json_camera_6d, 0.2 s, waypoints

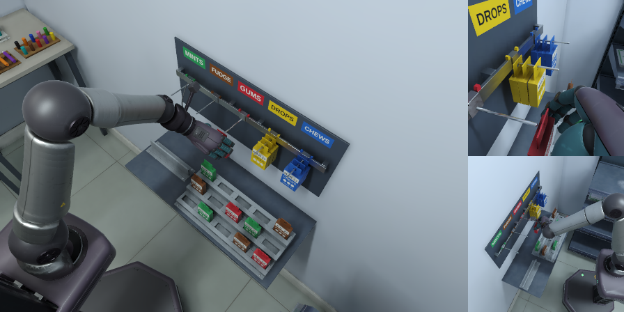R -39 -50 1018, 31 12 94, 77 55 -33, 53, tips 15 12 125, 21 80 125, 4 80 125, -13 74 122, -28 77 109. Base. Camera 1144, 4 -56 -83
{"arm": {"position": [-0.039, -0.050, 1.018], "rotation": [0.562, -0.823, -0.079, 0.765, 0.554, -0.328], "gripper": 0.053, "thumb": [0.015, 0.012, 0.125], "index": [0.021, 0.080, 0.125], "middle": [0.004, 0.080, 0.125], "ring": [-0.013, 0.074, 0.122], "little": [-0.028, 0.077, 0.109]}, "base": [0.000, 0.000, 0.000]}

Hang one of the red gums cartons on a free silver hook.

{"arm": {"position": [-0.018, -0.067, 1.034], "rotation": [0.563, -0.822, -0.088, 0.765, 0.558, -0.321], "gripper": 0.039, "thumb": [0.016, 0.023, 0.124], "index": [0.021, 0.074, 0.125], "middle": [0.004, 0.077, 0.125], "ring": [-0.013, 0.074, 0.122], "little": [-0.028, 0.077, 0.109]}, "base": [0.000, 0.000, 0.000]}
